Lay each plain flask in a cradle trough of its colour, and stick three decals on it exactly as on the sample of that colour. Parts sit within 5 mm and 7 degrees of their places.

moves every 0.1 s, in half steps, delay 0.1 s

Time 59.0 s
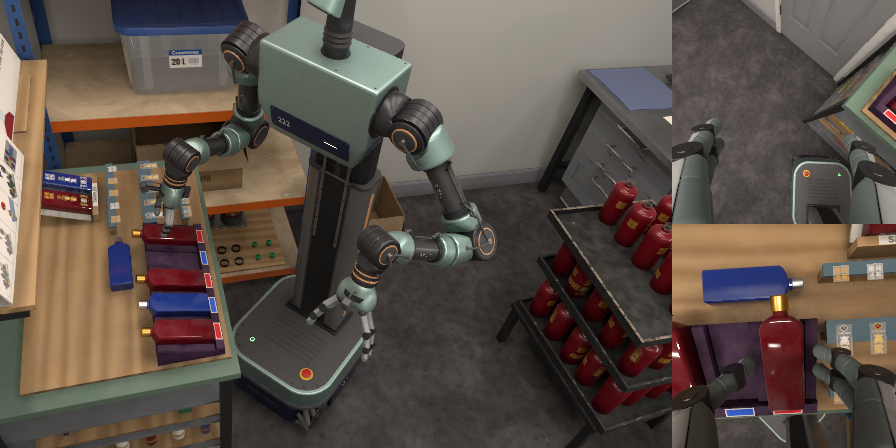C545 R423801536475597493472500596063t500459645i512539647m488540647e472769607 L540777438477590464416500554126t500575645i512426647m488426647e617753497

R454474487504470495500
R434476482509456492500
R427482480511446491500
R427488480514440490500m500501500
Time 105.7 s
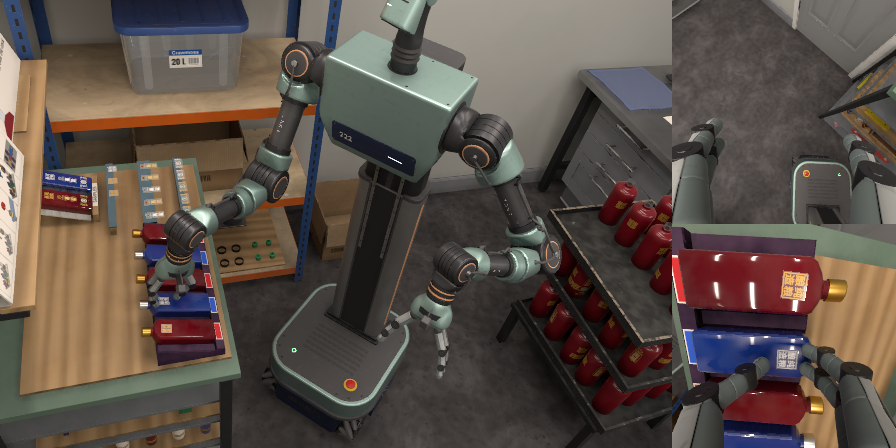C545 R436804476480598494410479462033t500476643i512528651m488524650e490764546 L580777431477590463414500552126t500575645i512426647m488426647e657753491

R495488503503500492500i500497500
Rm500498500
hold
R503498503
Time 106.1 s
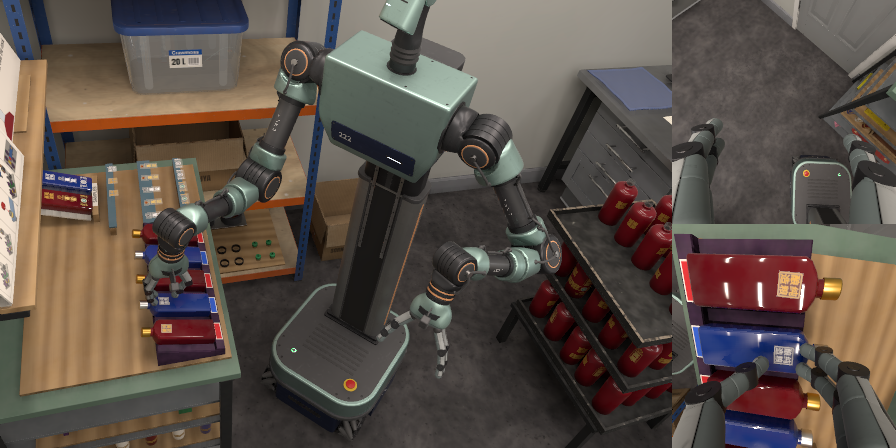C545 R436802476485599497409485462031t500475645i512526651m488520650e485761544 L580777431477590463414500552126t500575645i512426647m488426647e657752491

R510502501501504498500
R519504500499510496500
R525506502497514495500
R527506502498514493500
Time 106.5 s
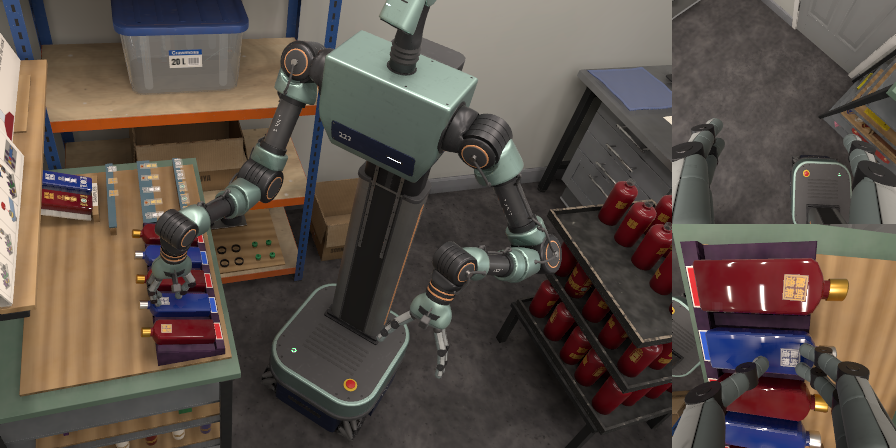C545 R438802476487599497407487466031t500475645i512525651m488520650e486761544 L580777431477590463415500552126t500575645i512426647m488426647e657752491

R518508504499508496500
R508512501499504497500
R502514501
R499512502
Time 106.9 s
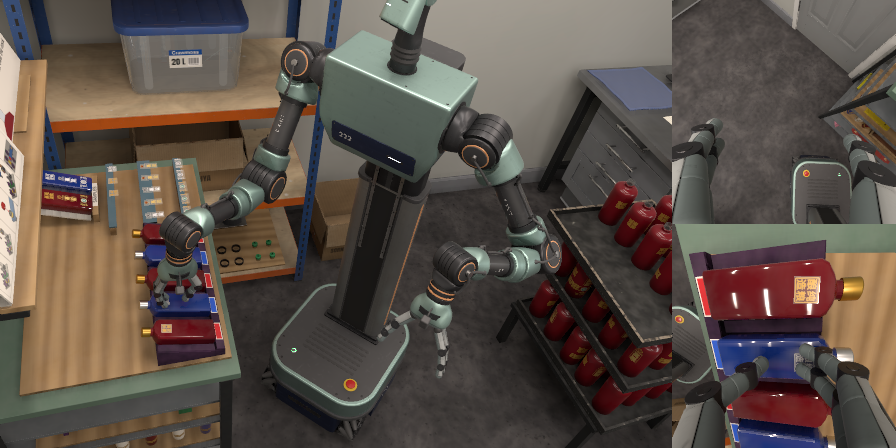C545 R442804476489599497405489472031t500475645i512524651m488520650e488762544 L580777431477590463415500552126t500575645i512426647m488426647e657752491

R499512504
hold
R501504503m500499500
R505494504m500496499
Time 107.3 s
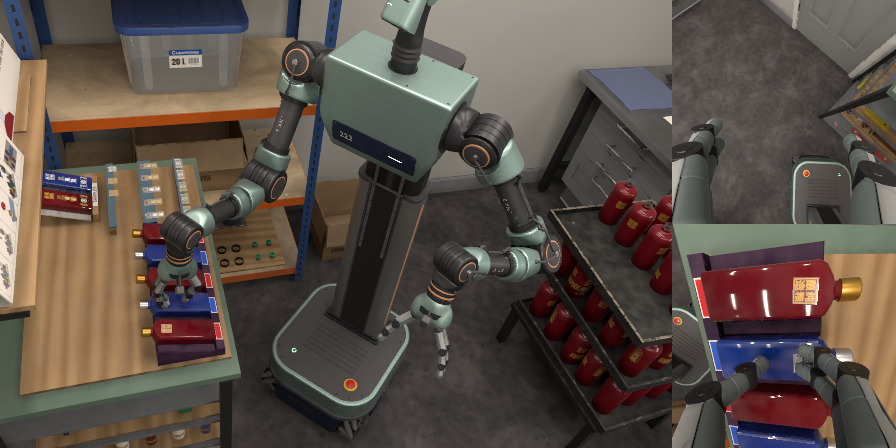C545 R441805476489599496405488472030t500475645i512524650m488520650e488762545 L580777431477590463415500552126t500575645i512426647m488426647e657752491

R507484504m500495499
R506474506501502498500i500498499m500496499
R507470504
R507474504500500500500i500498500
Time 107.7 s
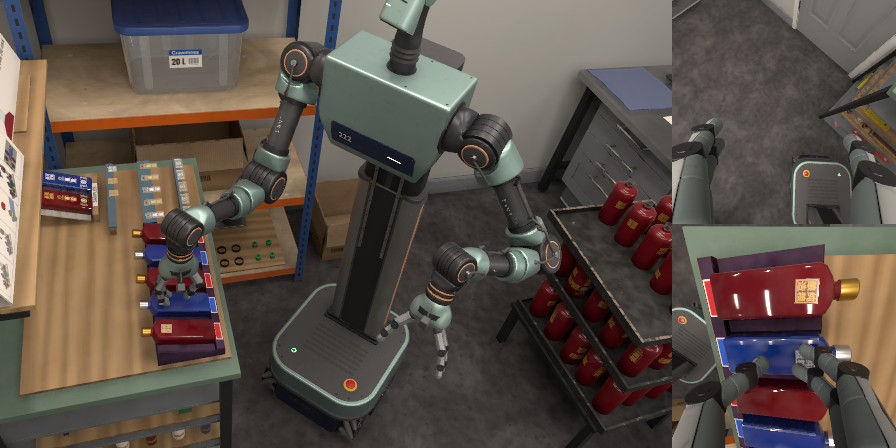C545 R443801476490599497404489472028t500475645i512524650m488516649e489762544 L580777431477590463414500552126t500575645i512426647m488426647e657752491

R503484503
hold
hold
hold
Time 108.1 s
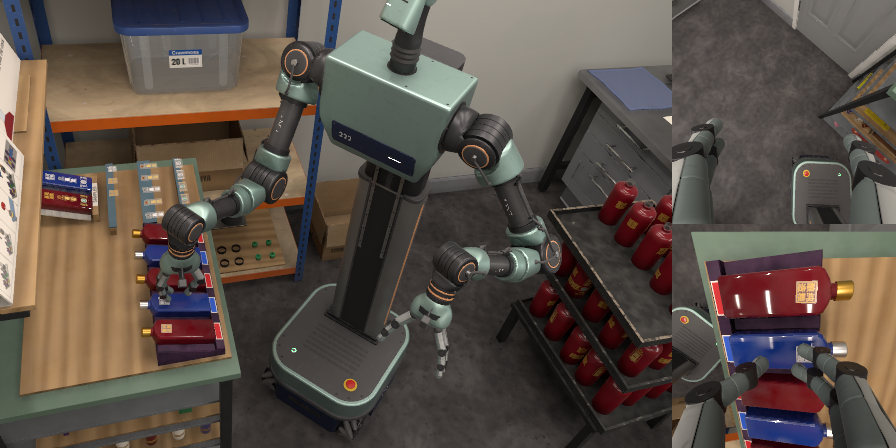C545 R443799476490599497405489472027t500475645i512523651m488515649e489762544 L580777431477590463415500552126t500575645i512426647m488426647e657752491

R491488522t500490499i500510497m500511499
R479478546t500489493i500509480m500517482
R463478572501500498500t500494487m500515482
R451484589t500500486
